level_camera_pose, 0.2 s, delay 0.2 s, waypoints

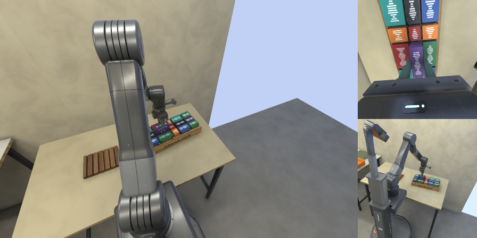R -105 625 595, 0 100 -1, 51 -1 -86, 32. Base. Camera 769, 0 70 72, 100 0 0
R474656399500600499551499414032 B500500500

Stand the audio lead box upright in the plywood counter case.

R474658399501600500552499415030
